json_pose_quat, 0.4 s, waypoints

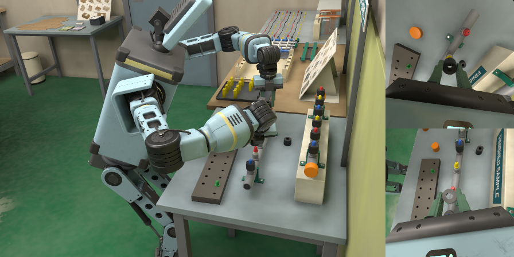R 432 -303 170, -1 62 -78, 100 2 0, 30. L 518 -27 167, 0 0 -100, 100 1 0, 30. Base. Camera 295 -1405 855, -6 87 -49, 100 2 -8
{"right": {"position": [0.432, -0.303, 0.170], "rotation": [0.236, -0.661, -0.674, -0.232], "gripper": 0.030}, "left": {"position": [0.518, -0.027, 0.167], "rotation": [0.000, -0.703, -0.711, -0.001], "gripper": 0.030}, "base": [0.000, 0.000, 0.000]}

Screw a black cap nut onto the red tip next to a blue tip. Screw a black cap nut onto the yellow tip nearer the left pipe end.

{"right": {"position": [0.439, -0.277, 0.167], "rotation": [0.246, -0.641, -0.689, -0.231], "gripper": 0.020}, "left": {"gripper": 0.020}}
